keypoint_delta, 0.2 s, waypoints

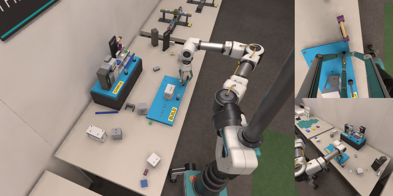R 228 1042 919, 2 100 0, 44 -1 -90, 5, tips 0 -8 199, 8 5 199, -8 5 199. Base. Camera 1084, -2 80 60, 100 3 0

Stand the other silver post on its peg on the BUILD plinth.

R500500499499501504503500496t500499500i501501500m499501500 B500500500
